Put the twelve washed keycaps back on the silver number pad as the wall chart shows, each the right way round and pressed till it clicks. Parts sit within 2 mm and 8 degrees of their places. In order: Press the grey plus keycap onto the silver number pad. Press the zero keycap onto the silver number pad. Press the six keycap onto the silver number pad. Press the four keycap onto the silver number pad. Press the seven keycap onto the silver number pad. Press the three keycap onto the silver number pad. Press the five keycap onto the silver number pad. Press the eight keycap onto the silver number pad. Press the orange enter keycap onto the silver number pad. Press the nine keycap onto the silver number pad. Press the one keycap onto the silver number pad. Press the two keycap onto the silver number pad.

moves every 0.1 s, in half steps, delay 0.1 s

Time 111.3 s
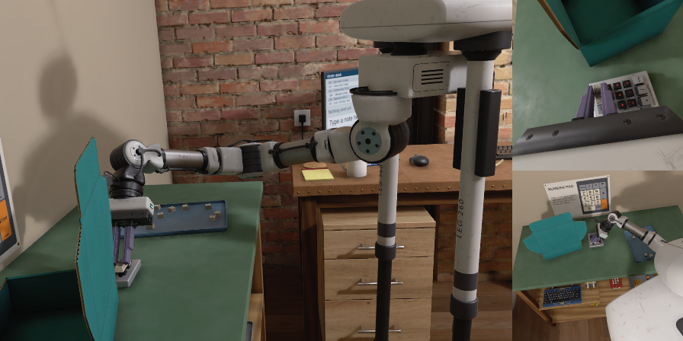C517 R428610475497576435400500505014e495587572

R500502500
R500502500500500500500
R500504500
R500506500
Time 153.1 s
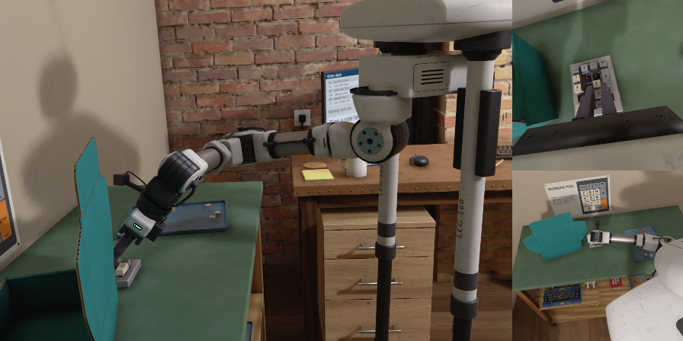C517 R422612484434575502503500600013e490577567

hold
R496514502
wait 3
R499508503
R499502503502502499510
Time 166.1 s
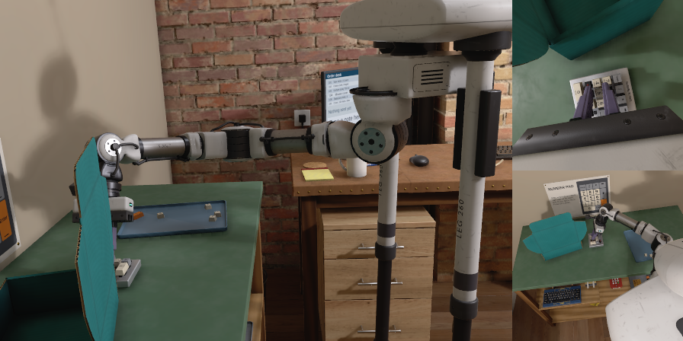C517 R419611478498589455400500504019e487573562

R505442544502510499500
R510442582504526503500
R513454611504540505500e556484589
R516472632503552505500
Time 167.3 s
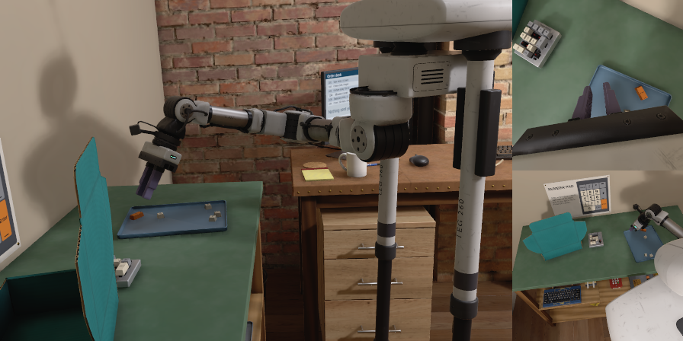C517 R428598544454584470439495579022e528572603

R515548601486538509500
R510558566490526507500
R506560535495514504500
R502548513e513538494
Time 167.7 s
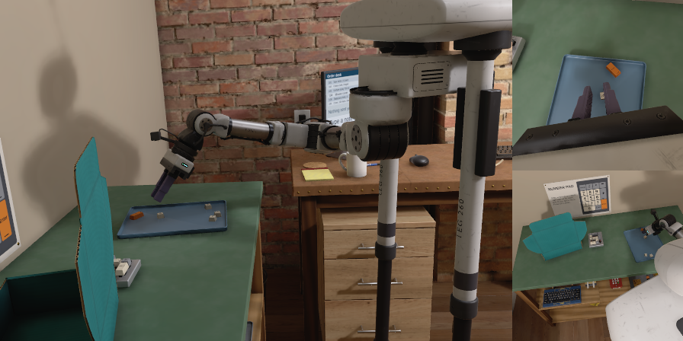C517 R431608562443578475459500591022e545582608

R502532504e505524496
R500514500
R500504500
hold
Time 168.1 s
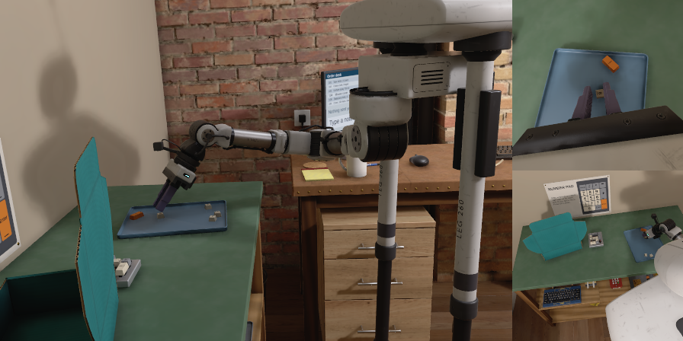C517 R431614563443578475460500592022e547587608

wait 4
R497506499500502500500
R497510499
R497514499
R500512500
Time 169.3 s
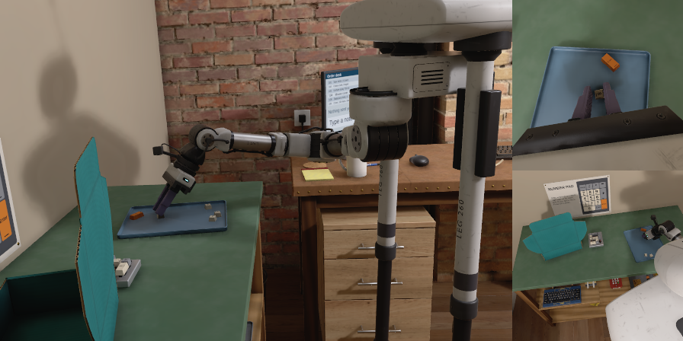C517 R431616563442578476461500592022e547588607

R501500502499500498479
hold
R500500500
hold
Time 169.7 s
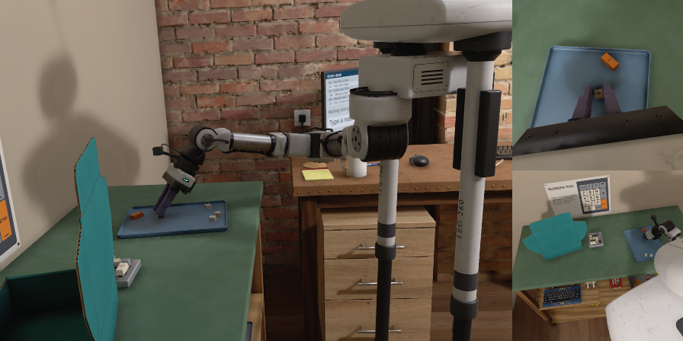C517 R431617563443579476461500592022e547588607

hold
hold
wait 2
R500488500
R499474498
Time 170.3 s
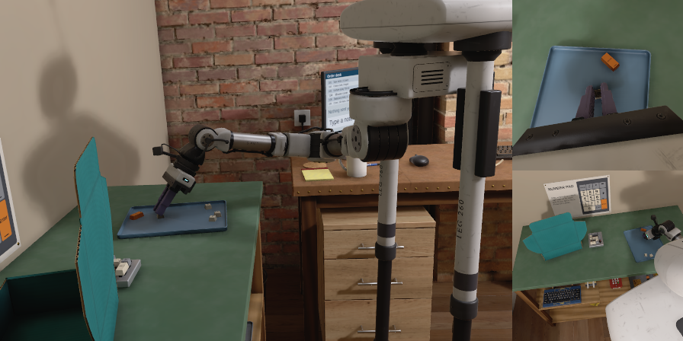C517 R431617563443579476461500592014e547588607

R497450488500498500500
R495434471502492499500
R488428437505476496500
R481436405507462492500
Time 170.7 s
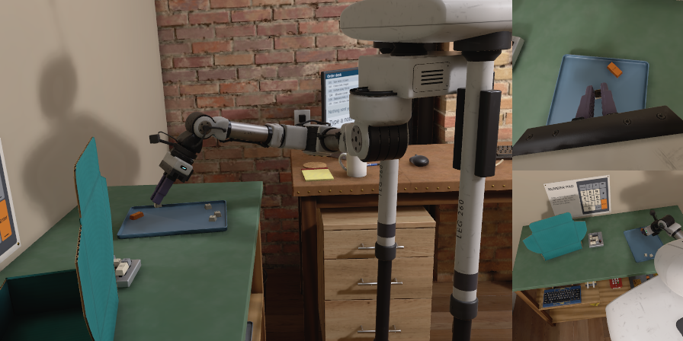C517 R430606559444579474458500591014e544583608

R474454380506452490500
R473472369505448491500
R475488364504444494500
R475494364500444496500
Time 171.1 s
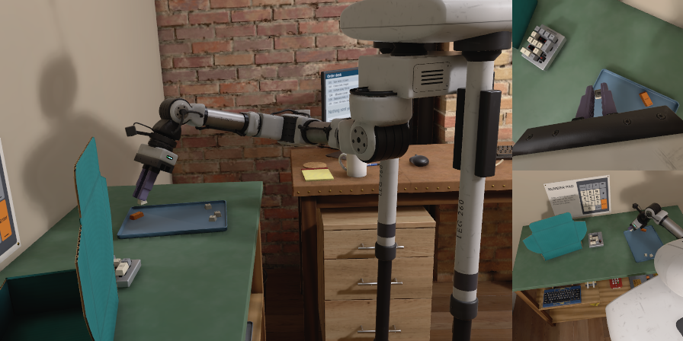C517 R425598535461584462430500572014e526574602

R475498364498444496500
R475500364496444500500
R475504364492444502500
R476510365488446503500
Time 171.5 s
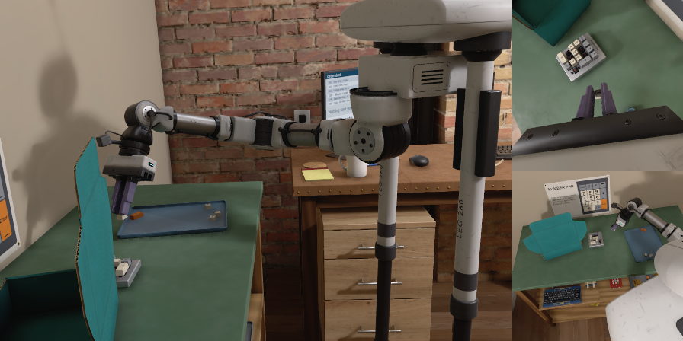C517 R420598508480584449408501539014e506572588

R478518375488452503500
R481524390489462505500
R485532418493476503500
R488538443495486503500
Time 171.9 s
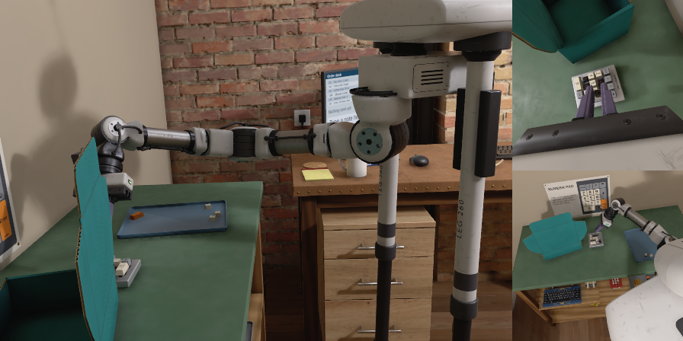C517 R415601484496579439400501508014e491575570

R492536470
R497526488
R501514497
hold
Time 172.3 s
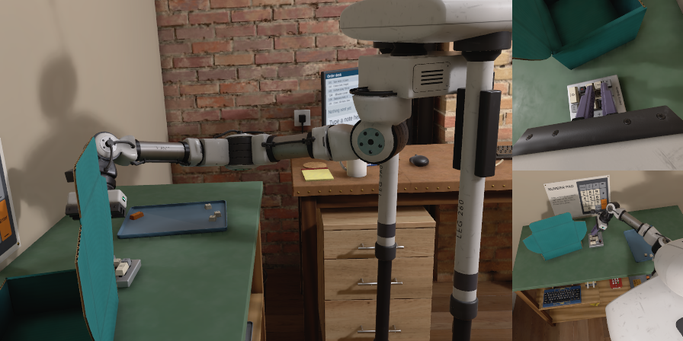C517 R414607478497578438400500505014e488579564

hold
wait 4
R498506501
R497510499
R497514499
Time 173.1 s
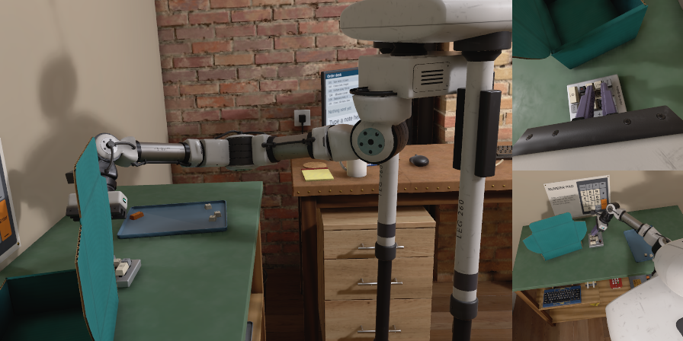C517 R414608478497578438400500505014e489579564

R500512500
R500510500
R500508500
hold
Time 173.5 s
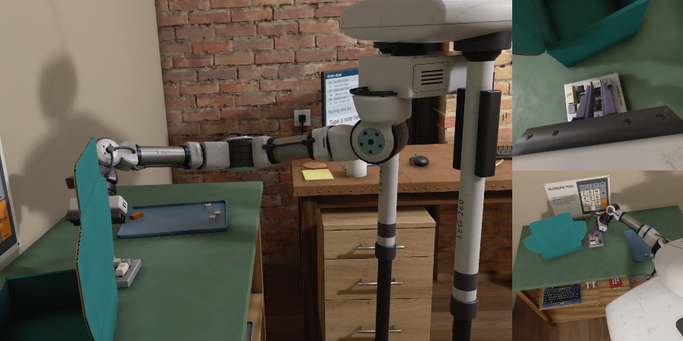C517 R414611478497578438400500505014e489581564

R498504501500500500510
R498504501500500500505
hold
R498504501
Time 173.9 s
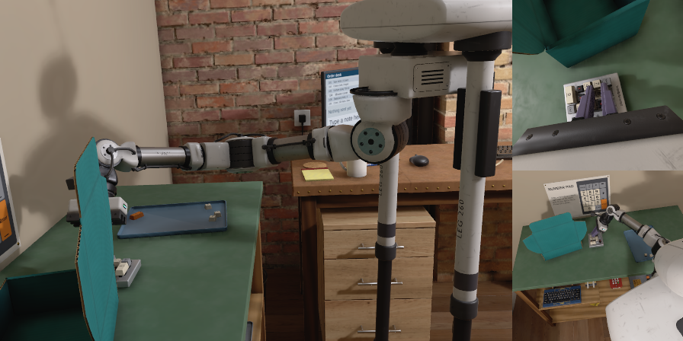C517 R414611478497578438400500504017e489581564

hold
hold
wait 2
R496498500
R494494501
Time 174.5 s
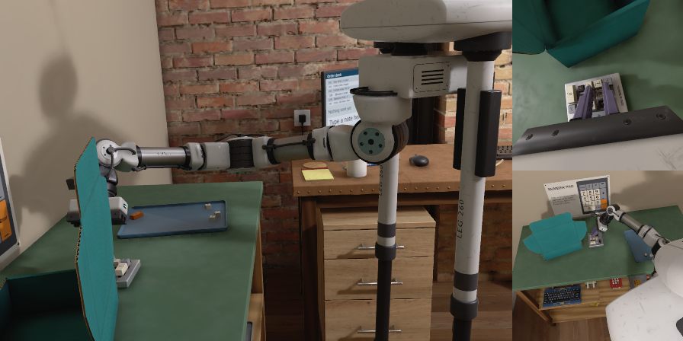C517 R414611478498578437400500504018e489581564

hold
hold
R500498500
R500498500500500500482
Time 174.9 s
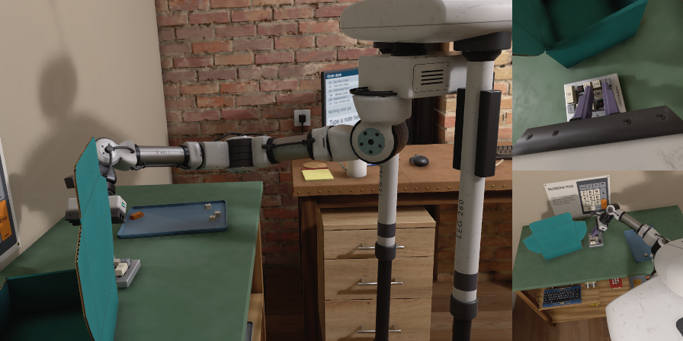C517 R413610478497578438400500505019e488580563

hold
hold
hold
hold
hold
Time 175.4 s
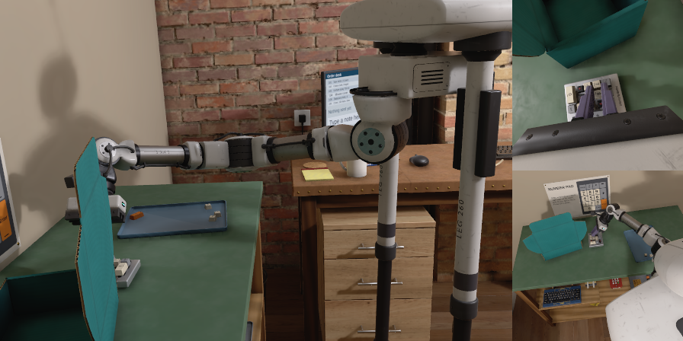C517 R413610478497578438400500505007e488580563

hold
hold
R500504500
R500510500
R499514498
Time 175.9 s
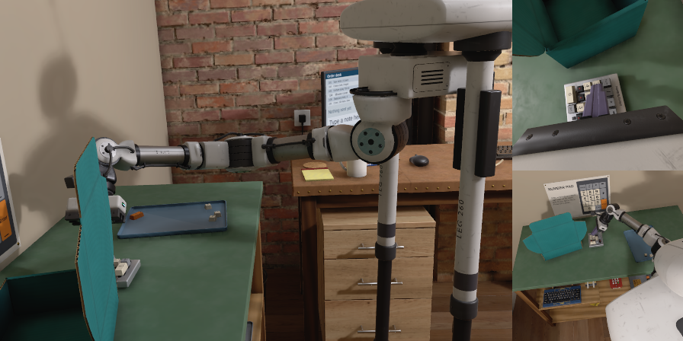C517 R413610478497578438400500505000e489580563

R499516498
R498518496
R499518498
hold
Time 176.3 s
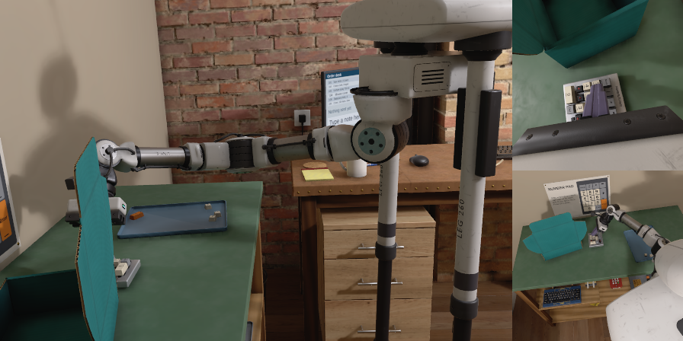C517 R413611478497578437400500505000e489581563

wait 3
R500510500
R500500500
R498490501
R500476504
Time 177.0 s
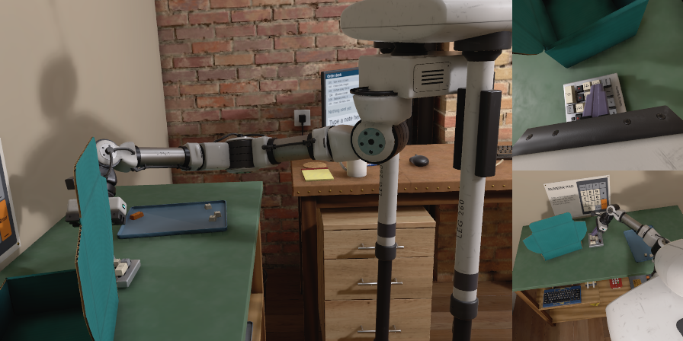C517 R413611478497578437400500505000e489581563

R500456522501502502500
R501444548501504502500
R502448583502512499500
R502458612502520499500
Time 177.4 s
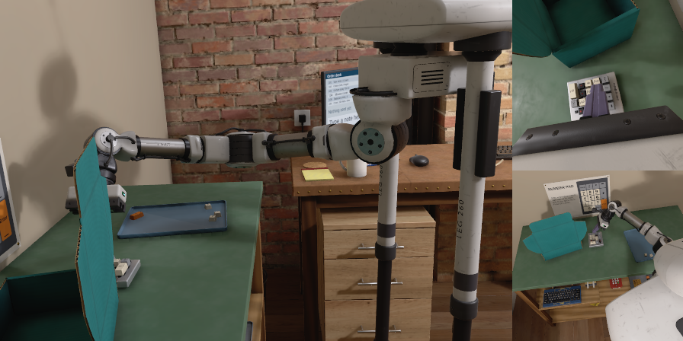C517 R413604483496578438400500506000e489577566

R503474632502524499500
R501488637502526499522
R502496639502526499500
R502500639502526499500e560510560
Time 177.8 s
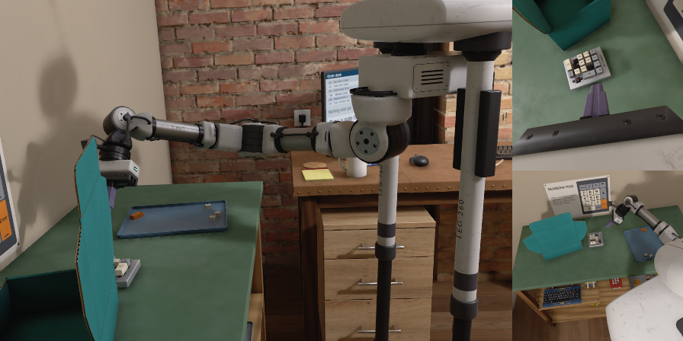C517 R414597507487579440402500521000e499575580

R504500638500526500500
R504504638500526500500
R502510639498526501500
R502518634498526501500
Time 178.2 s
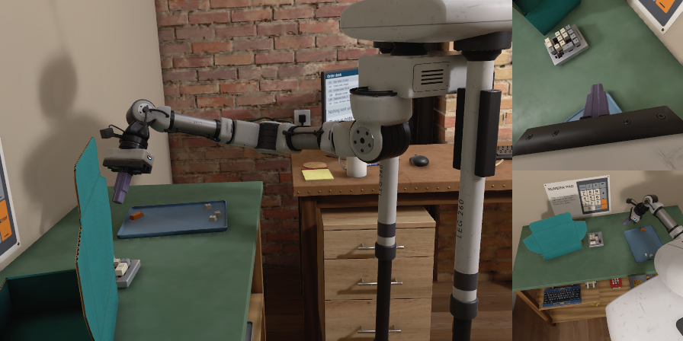C517 R415598535476579444408500539000e511577592

R502534621498524501500
R504548600498520501500
R501558566498514501500
R501560535
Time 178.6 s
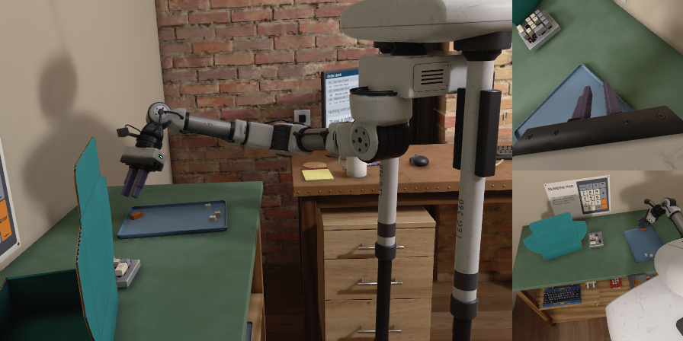C517 R415603560466578447416500554022e521581598

R501548511
R500532504
R500514500
R500506500
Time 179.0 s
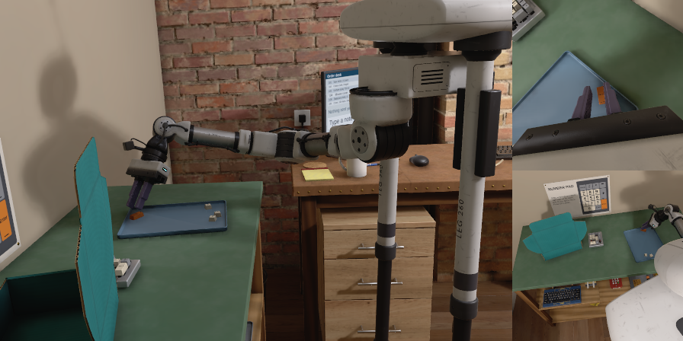C517 R415613564464578448417500556022e524586599

hold
hold
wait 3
R498498501500502500500
R498496501500504500500
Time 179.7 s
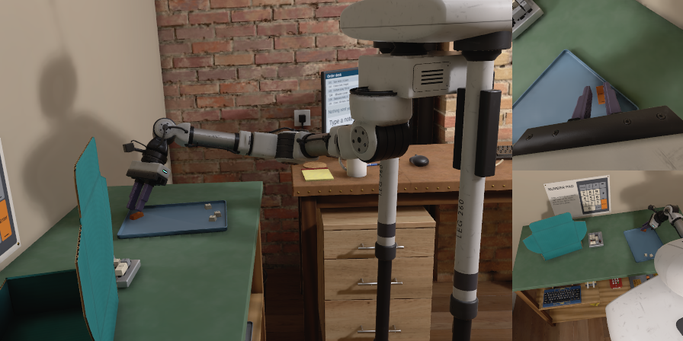C517 R415614564465578448417500556022e524586598

R497494504
R497494504
hold
hold
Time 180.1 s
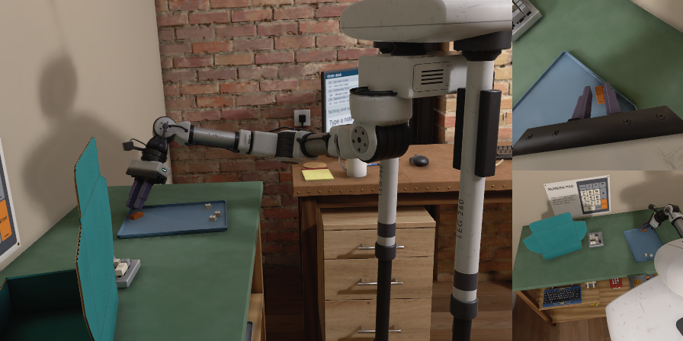C517 R415613565464578449418500558022e524585599

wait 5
R501506502
R501512502
R501516502
R500516500
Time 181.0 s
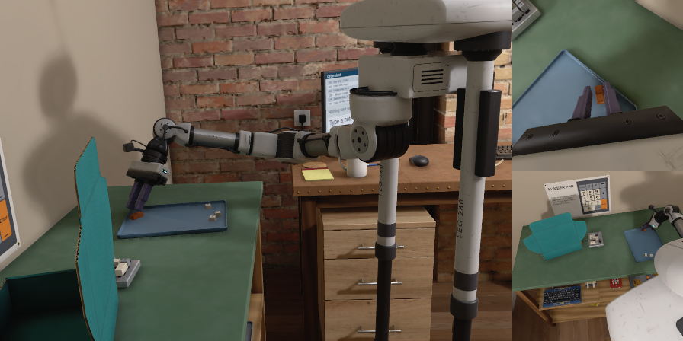C517 R415614565464578449418500557022e524586599

R500512500
R500508500
R500504500
hold
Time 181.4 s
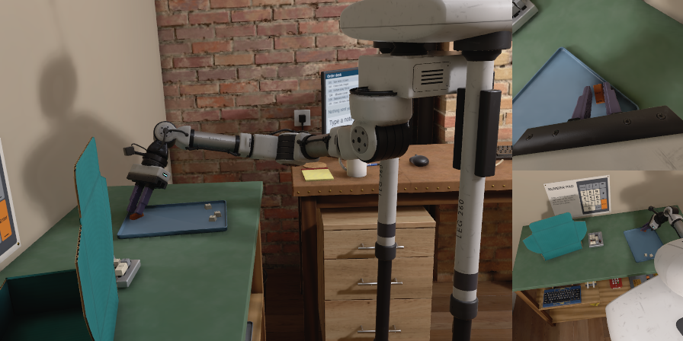C517 R415616565464578449418500557022e524587598

R500500500498500501478
hold
hold
hold
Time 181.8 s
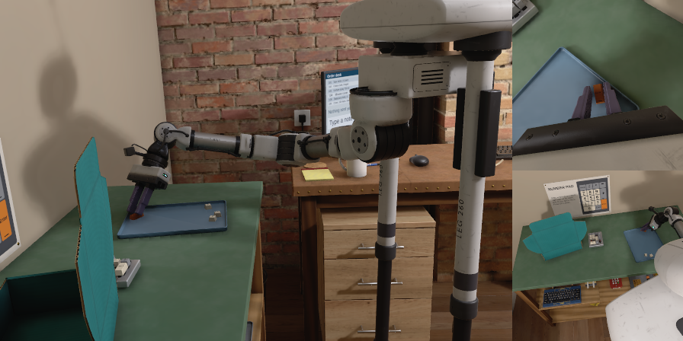C517 R415616565463577448418500557022e524588598

hold
hold
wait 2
R500490500
R501476497
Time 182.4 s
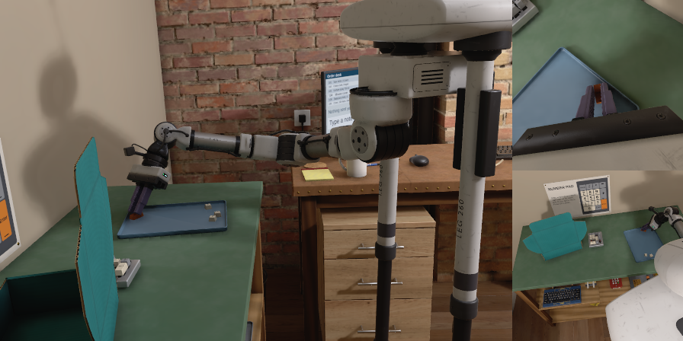C517 R415616565463577448418500557013e524588598

R501454488501502497500
R503438474503508496500
R505430446505520496500
R508436419506534495500
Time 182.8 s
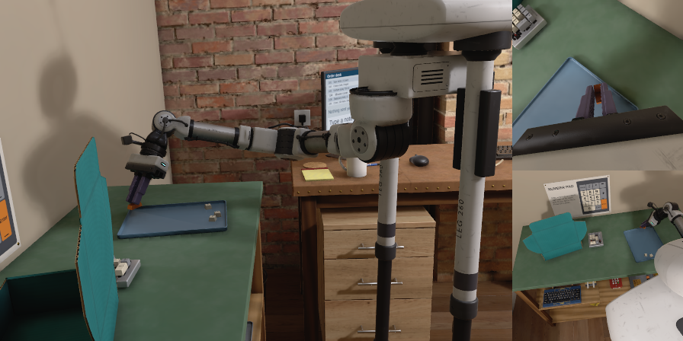C517 R415607562463578450420500560013e523583599

R510452396507542492500
R514470385506546495500e482464495
R515486378505550496500
R515494378502552499500
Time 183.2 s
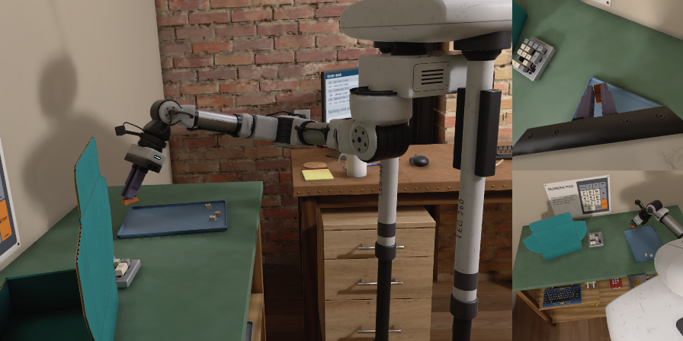C517 R418598540454582466441500581013e522574600

R515496378503550501500
R515498378502550504500
R515504378501550506500
R516508380498550510500
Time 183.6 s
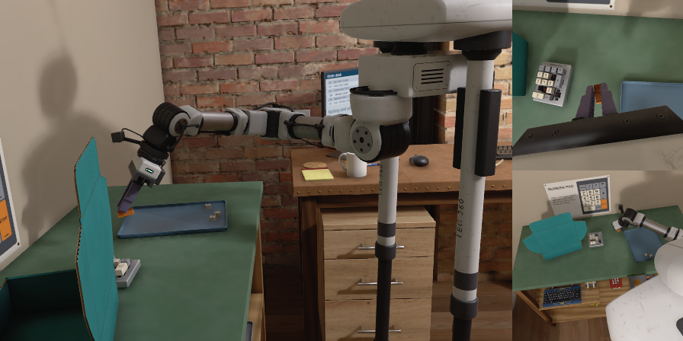C517 R421598516445582485472499596013e512567593

R515516388498544510500
R515524402497536508500
R511532426498524505500
R509538449498514505500e470528455
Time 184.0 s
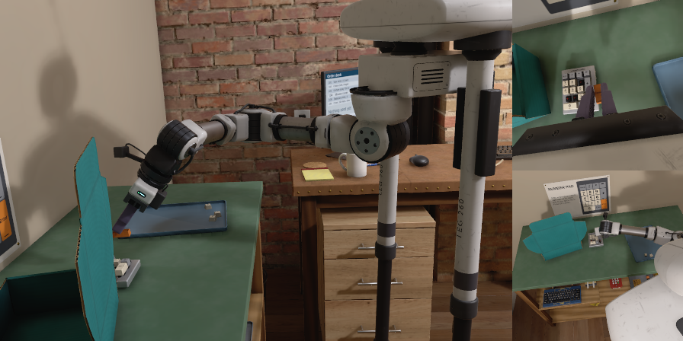C517 R424602494438578500500500600013e496564578

R503534474e485526478
R503526488
hold
hold
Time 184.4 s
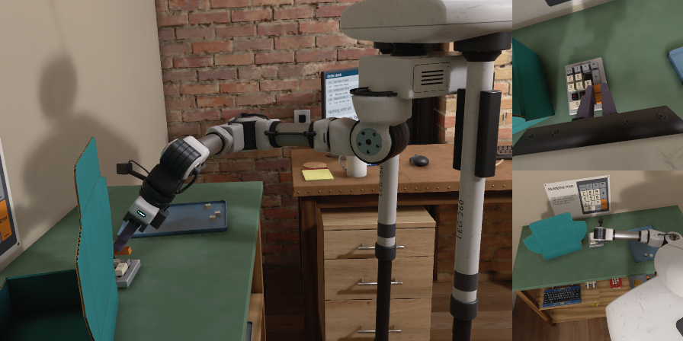C517 R424608489436577502504500600013e492569572

R501500502
hold
hold
hold
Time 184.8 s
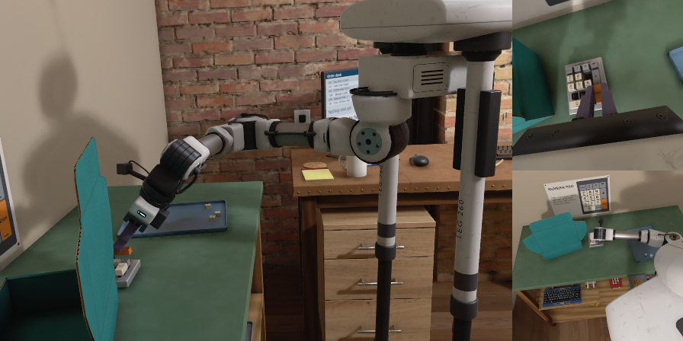C517 R425608489436577502503500600013e492569572

hold
R500506500501502497500
R502512499
R502516499
R502514499
R500512500
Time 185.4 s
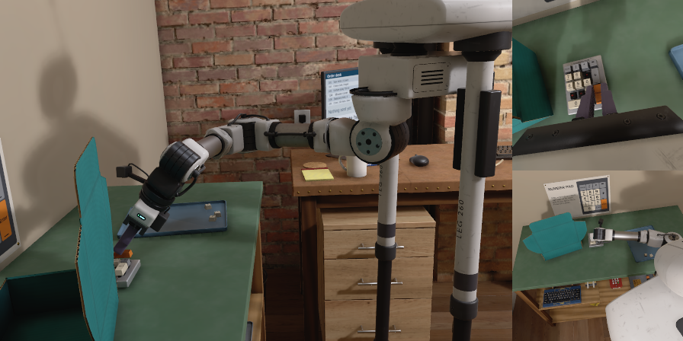C517 R425610489437578503504500600013e492569571

R500510500
hold
R500504500500500500510
R500502500500500500506
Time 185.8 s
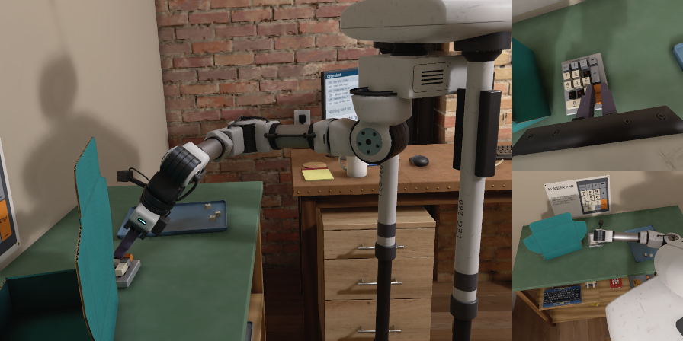C517 R425612489437578503504500600013e492570571

hold
hold
hold
hold
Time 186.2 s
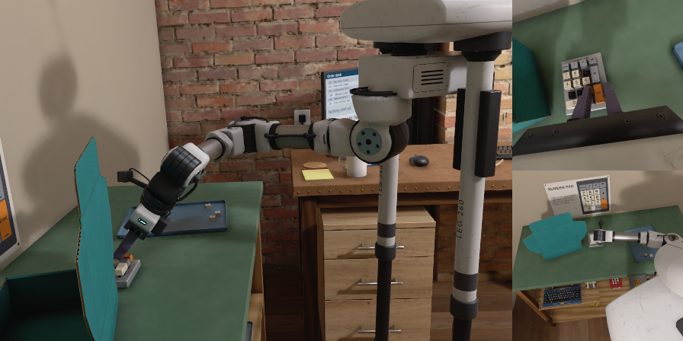C517 R425612489437578503504500600020e492570571

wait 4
R499496498
R499492498
R499492498
hold
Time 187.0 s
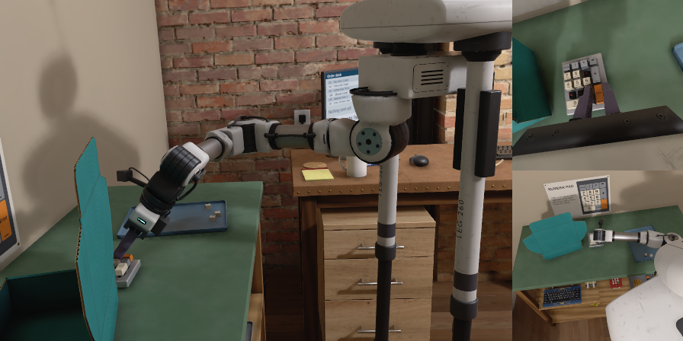C517 R425611489437578503504500600019e492570571

hold
R500498500500500500481
hold
R500500500
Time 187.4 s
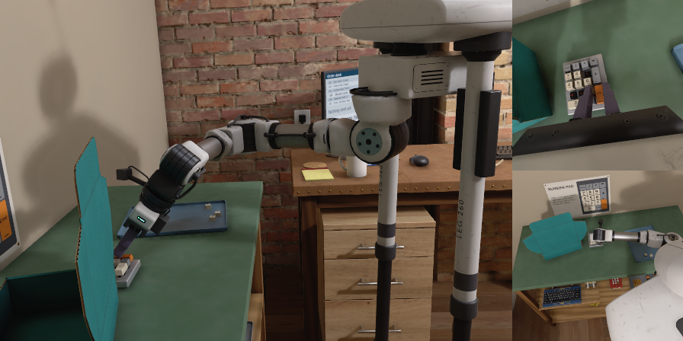C517 R425610489437578503504500600019e492570571

hold
hold
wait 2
R500506500
R498512501
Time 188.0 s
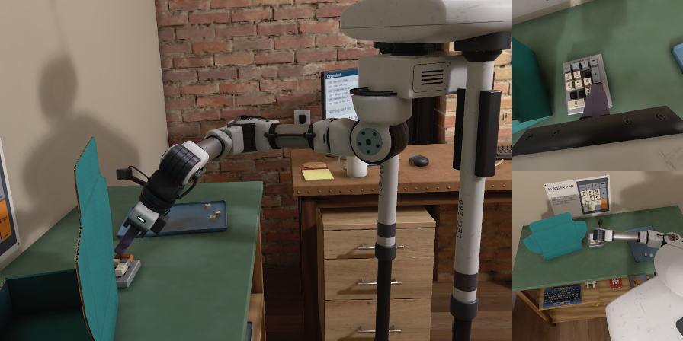C517 R425611489437578503504500600000e492570571

R498516501
R497518499
R497518499
hold
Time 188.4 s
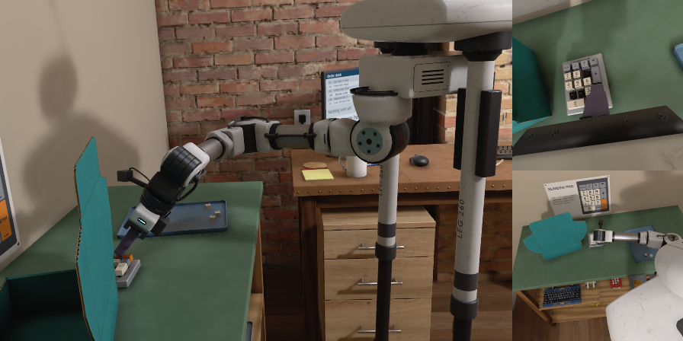C517 R425611489437577503504500600000e492571571

hold
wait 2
R498510501
R498500501
R500490500
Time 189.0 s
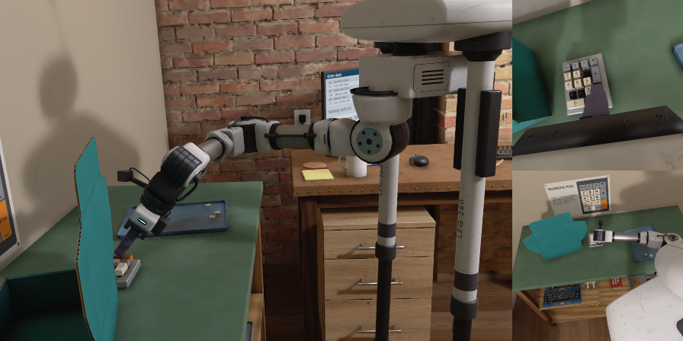C517 R425611489437577503504500600000e492571571

R502476504
R510458517499504498500
R523446538498512496500
R540448570496526491500
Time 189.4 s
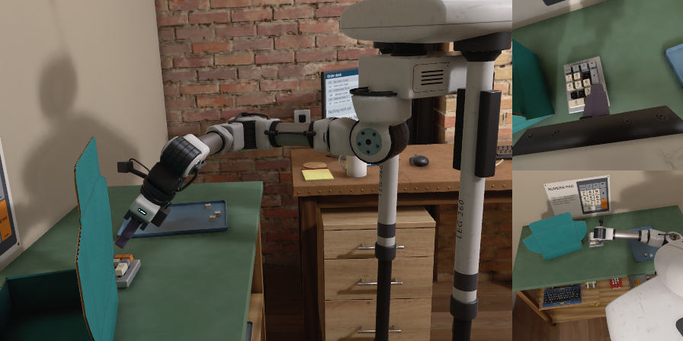C517 R426606491438578504506500600000e492568572

R557458597493540486500
R567474617492552484500
R571486621494558487522e560434565
R574496622497560488500e570396564
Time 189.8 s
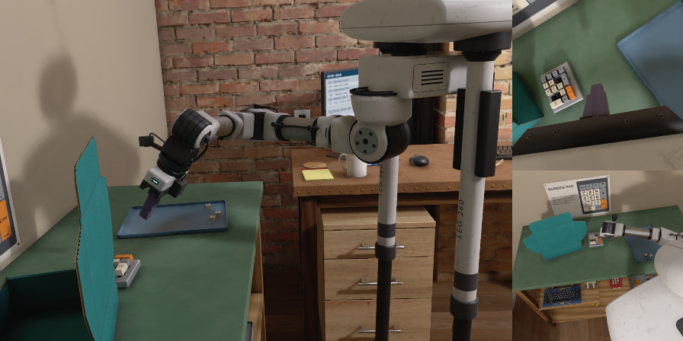C517 R437598510448584516534503594000e499565581

R576498626500562491500e577384554
R576500623501564493500e578410547
R575504624503564496500e578424538
R576508623506562499500e575452537
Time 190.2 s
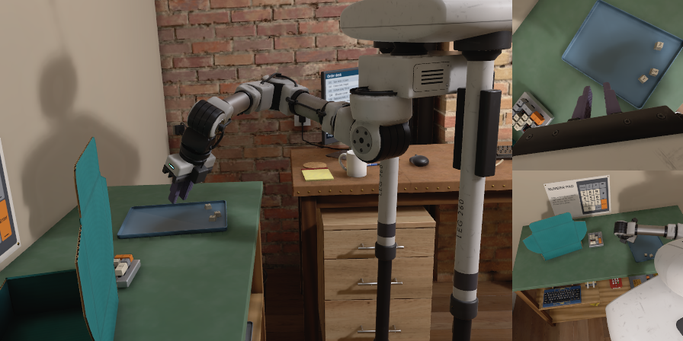C517 R453598535463586535570502571022e514545593

R576516621509560500500
R569532607510554502500
R556546589509546505500
R537556558508530503500e522508514
